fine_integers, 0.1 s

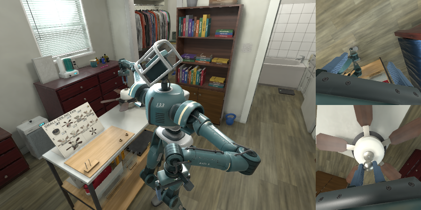R -158 -778 288, -1 0 -100, 81 -58 -1, 25. L 349 370 263, 1 0 -100, 93 -36 1, 110. Base. Camera 655 650 906, -57 -66 -49, -74 67 -4
-15835,-77795,28760,-27902,-14390,163,2450,34886,36996,26265,25875,17763,97,10965,0,0,0

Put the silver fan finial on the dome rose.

-15796,-77886,27960,-27917,-14377,175,0,34891,36985,26264,25876,17759,98,11000,-6,0,0
